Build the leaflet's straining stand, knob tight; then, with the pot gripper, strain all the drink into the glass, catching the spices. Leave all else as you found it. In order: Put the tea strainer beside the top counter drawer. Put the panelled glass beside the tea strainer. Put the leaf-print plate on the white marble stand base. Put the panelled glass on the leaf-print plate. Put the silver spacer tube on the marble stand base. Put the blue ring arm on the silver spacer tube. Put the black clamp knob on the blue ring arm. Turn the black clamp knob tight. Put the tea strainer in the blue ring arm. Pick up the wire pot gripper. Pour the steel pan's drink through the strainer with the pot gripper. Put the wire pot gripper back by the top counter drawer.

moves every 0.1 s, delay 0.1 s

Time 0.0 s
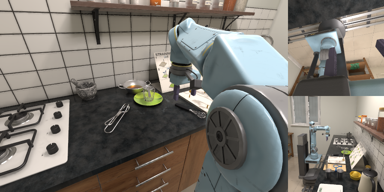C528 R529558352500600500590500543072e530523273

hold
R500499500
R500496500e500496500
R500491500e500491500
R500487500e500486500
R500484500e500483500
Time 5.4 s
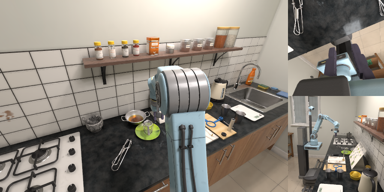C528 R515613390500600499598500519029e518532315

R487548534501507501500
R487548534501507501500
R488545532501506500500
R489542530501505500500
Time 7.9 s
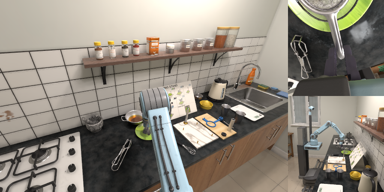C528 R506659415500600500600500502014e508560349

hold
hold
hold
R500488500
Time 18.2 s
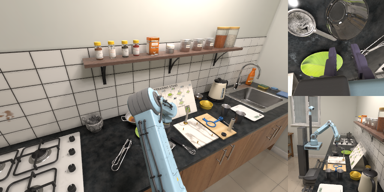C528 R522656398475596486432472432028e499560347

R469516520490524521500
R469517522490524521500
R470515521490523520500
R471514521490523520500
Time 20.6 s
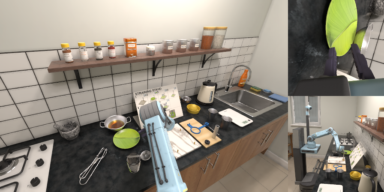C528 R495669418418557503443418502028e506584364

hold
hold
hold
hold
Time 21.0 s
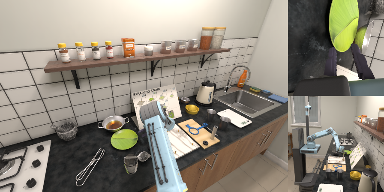C528 R495669418418557503443418502028e509584365

hold
hold
R497509500500500500494
R493517501
R490522501
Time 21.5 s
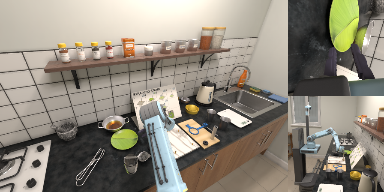C528 R495670418418557503443418501027e508585365

R490521500
R490515500
R489508501
R489503501
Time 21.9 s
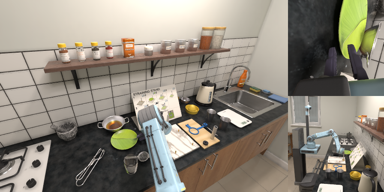C528 R491679418418557502443418502022e506591367

R490501500
R494500500
R498500500
hold
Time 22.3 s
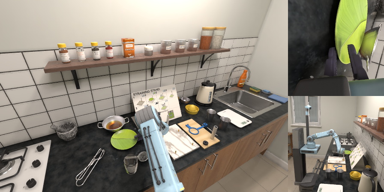C528 R487679418418557503443418502022e503591367

hold
R500500500500500500478
hold
hold
hold
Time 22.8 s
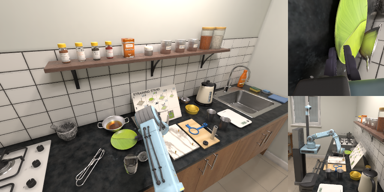C528 R487679418418557503443418502009e503591367

hold
hold
hold
hold
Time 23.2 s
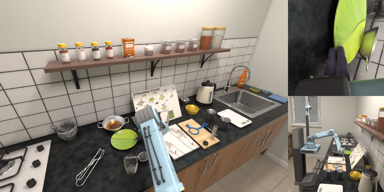C528 R487679419417556503444417501003e503591367

hold
hold
R505497495500501501500
R509492490500500505500
R510483489500500509500
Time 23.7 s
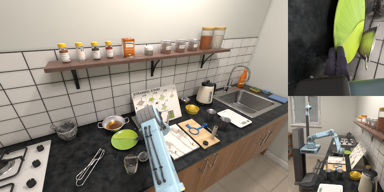C528 R488678417416554503446416502003e504591367

R509477490500500511500
R507466492500499512500
R509458493500501511500
R521457492500507506500
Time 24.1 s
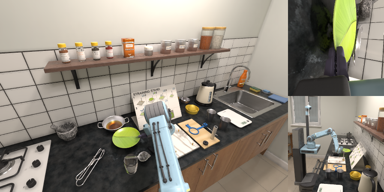C528 R492666413409541503459409501002e513584366

R535461490500514502500
R547466489500519500500
R551471488499521500500
R554473487499522500500
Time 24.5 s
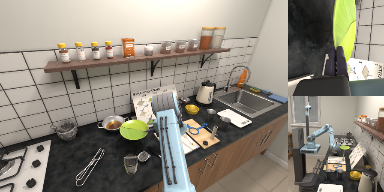C528 R508651408411538524463408510002e520569358

R553474487500521500500
R554474487500521500500
R555474486500522500500e511477479
R555473486499522499500
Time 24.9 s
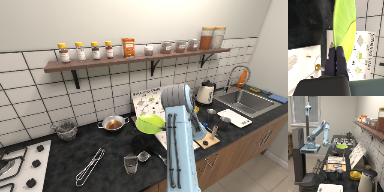C528 R531639403423539551468408522002e528556349

R555474486499522499500
R556475486500522500500
R555481486500522500500
R547503488500519499500
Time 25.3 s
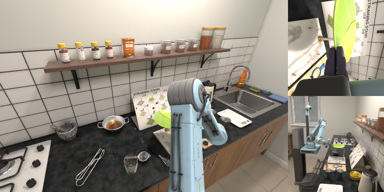C528 R555628396445540573477408532002e532548340

R536528491500515499500
R521548496500509500500
R507556499
R501559500
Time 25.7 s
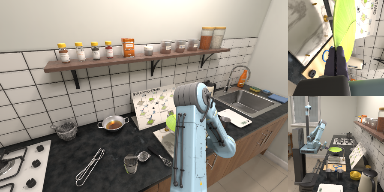C528 R568641393459540582482409536002e539553345

R499554500
R499542499
R500528499
R500513500
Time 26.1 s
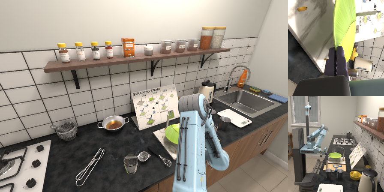C528 R568662393459540582482409536002e547570357

hold
R499500500
hold
R500501500
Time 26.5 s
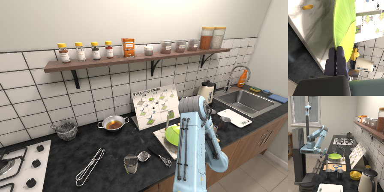C528 R568664393459541582482409536002e548573359

R497508499499500500500
R495515499498500499500
R496518500
R499516500
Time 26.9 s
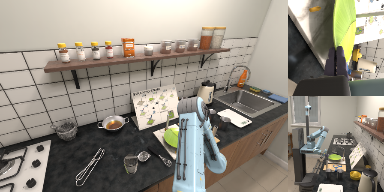C528 R567669393460543581481410538002e548575360

R501513500500500500500
R500510500
R499506500
R500502500
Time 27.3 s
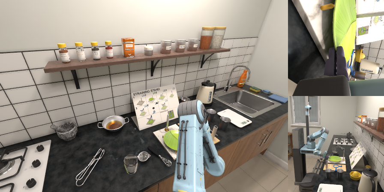C528 R567674393460543581481410538002e549580363

hold
hold
R500500500500500500516
hold
hold
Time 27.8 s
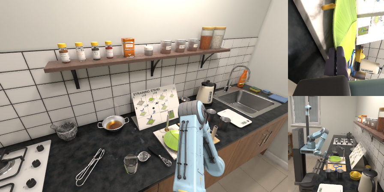C528 R567674393460543581481410538002e550581363

hold
hold
hold
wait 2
R504500492500500500503
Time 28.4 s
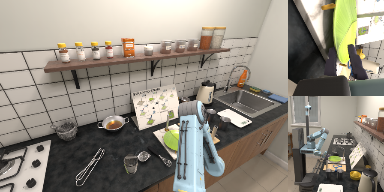C528 R567674393460543581481410538022e550581363

R507498484499500499500
R506491476499498496500e508489492
R499485474499494492500e500481490
R482486481498488485500
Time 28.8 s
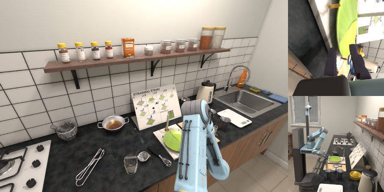C528 R568672385460545580476411539025e552579361

R466490491497483478500
R457492496496481474500
R458492495496481474500
R457491495496481474500
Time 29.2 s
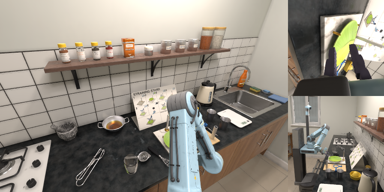C528 R554667381459562567441426532025e536568358

R457491495496480475500
R457491495496478477500
R458492495495477479500
R458491496494475481500
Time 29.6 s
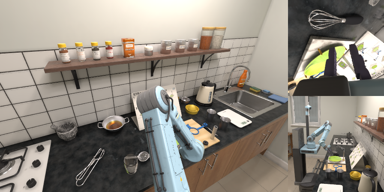C528 R536664378466579551412455512025e507559349

R458491495493474482500e453488465
R459491495493474483500e457490464
R459491495493474483500e462492463
R459490495493473484500e466494464
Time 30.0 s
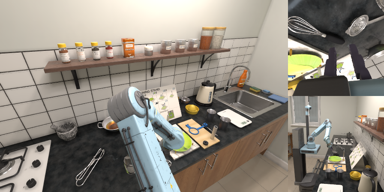C528 R518660376473591530405479478025e487553334

R459491495493473485500
R459492495492473487500
R459493494490472490500
R462496495489473492500
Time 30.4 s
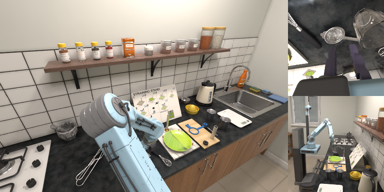C528 R500656374485598511419494442025e473552320

R465498495490475493500
R472500496492481495500
R482500497494487498500
R491500499
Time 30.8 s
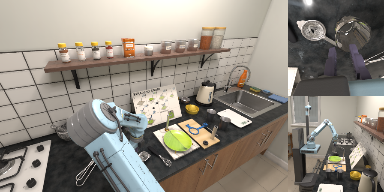C528 R487655372493600494441491420025e467554315

R497500500499498500500
hold
hold
R504510501
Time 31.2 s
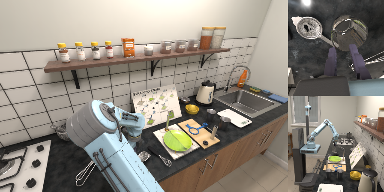C528 R485655372494599492444490418025e466555315

R506520503
R505523503
R503520501500501499500
R500515498
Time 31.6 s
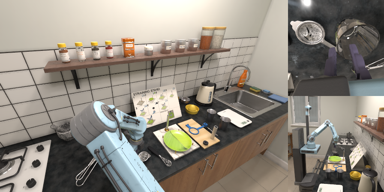C528 R487662373494599492444490418025e465558320

R498510497500500500500
hold
hold
hold
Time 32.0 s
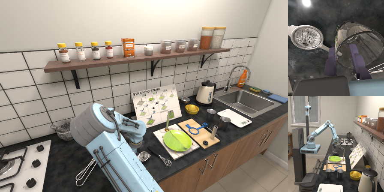C528 R487666372494599491444490418025e464561321

hold
R500500500500500500475
hold
hold
hold
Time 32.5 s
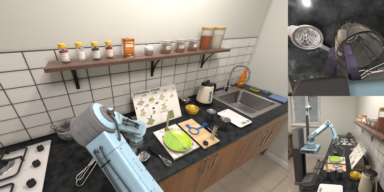C528 R487666372494599491444490418009e464561321

hold
hold
hold
hold
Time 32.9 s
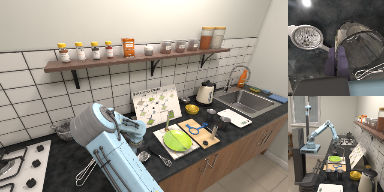C528 R487666372494599492444490418004e464561321

R500487500
R503474503500497500500
R517469512500488500500
R532472523501478500500
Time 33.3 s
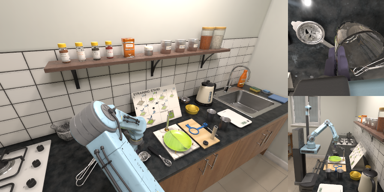C528 R488659373495600492447490416004e466558319

R542481531501471500500
R545491533501467500500
R546497535501466500500
R547498535501467500500
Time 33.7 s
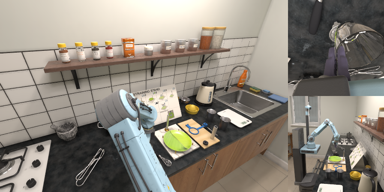C528 R506653386499600491489491401004e480553328

R548499534501466499500
R547501534500466499500e533510530
R547501534499466499500e533513529
R546502534499467499500
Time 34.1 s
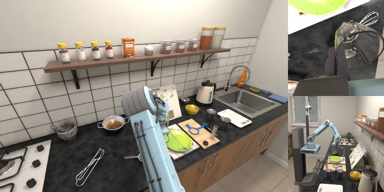C528 R527653401503600492539492408004e495556341

R544502533499468499500
R541501530500470500500
R532501523500476500500
R522500516500484499500
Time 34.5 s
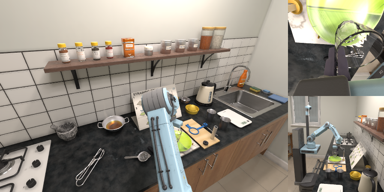C528 R545653414507600494576491436004e511562352

R509500508500492499500
R502500503
hold
hold
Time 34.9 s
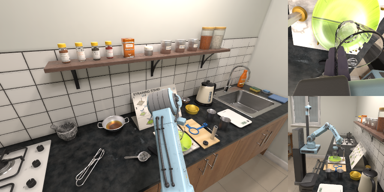C528 R549654418508600495582490444004e516564355

hold
hold
R499499499
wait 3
R501507500
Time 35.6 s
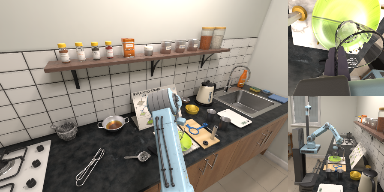C528 R549654417508600495582490444004e516564354

R501513499
R501515499
R501511499
R501509500
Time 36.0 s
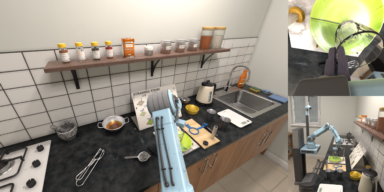C528 R549658417508600495582490444004e516566356

R500506500
R500503500
hold
hold
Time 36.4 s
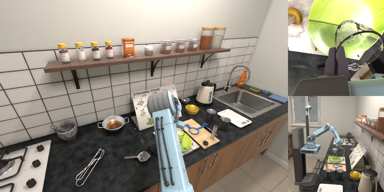C528 R550661417508600495582490444004e516567357

R500501500500500500530
hold
hold
hold
hold
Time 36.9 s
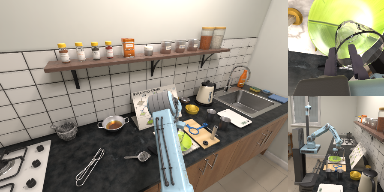C528 R550661417508600495582490444030e516568357

hold
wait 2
R497494502
R495486503
R496473502
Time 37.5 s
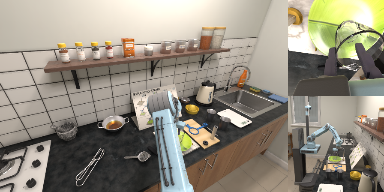C528 R549660417508600494582490444036e516567357

R503465499500498500500
R521469492499492502500
R539480485497485504500
R550490480496481506500
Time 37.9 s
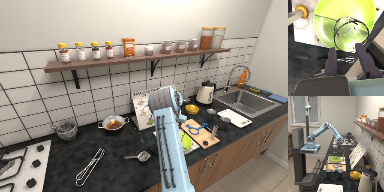C528 R552648417508600495585491448036e519561353

R553495478496479506500
R551498479497479505500
R548499480497480505500
R536499485498485504500
